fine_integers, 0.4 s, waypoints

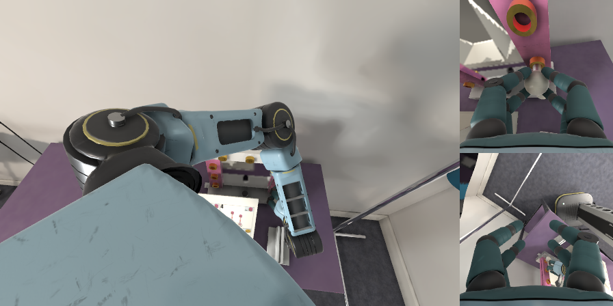R 464 -262 1120, -1 0 -100, -100 9 1, 39, tips 18 -27 131, 19 28 131, -19 27 131, -19 -27 131. L 404 161 885, 47 67 -57, 71 -67 -21, 13, tips 19 15 131, 19 -15 131, -19 -15 131, -19 16 130. Base. Head 52 56. Camera 98 54 1541, 34 44 -83, 79 -61 0
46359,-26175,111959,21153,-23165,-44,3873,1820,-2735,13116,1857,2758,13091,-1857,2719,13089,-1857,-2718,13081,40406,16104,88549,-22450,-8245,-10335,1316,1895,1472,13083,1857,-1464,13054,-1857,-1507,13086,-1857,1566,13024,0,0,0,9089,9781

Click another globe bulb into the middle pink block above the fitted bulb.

46336,-26143,111978,21148,-23156,-22,3867,1801,-2752,13122,1857,2726,13086,-1857,2753,13095,-1857,-2754,13088,40944,16897,88393,-22433,-8271,-10318,0,1795,-848,11772,1957,1852,10946,-1757,1909,10983,-1757,-1850,10921,-6,0,2,9062,9778
